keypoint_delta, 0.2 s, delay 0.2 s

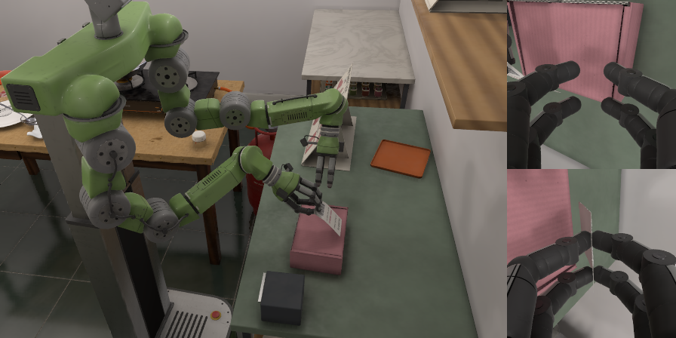R 153 917 1014, 80 57 -19, 56 -82 -13, 0, tips 18 -5 145, 18 6 146, -18 7 146, -18 -4 145. L 193 927 1136, -11 88 -46, 20 47 86, 20, tips 18 18 147, 18 -18 146, -18 -17 146, -18 18 146. Base. Camera 1098, -2 61 80, 100 4 0

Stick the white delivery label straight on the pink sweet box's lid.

R493534501496505500497506500t500507497i500485493m500485493r500512494 L500500500501502504500498496i500500500m500500500r500500500 B500500500
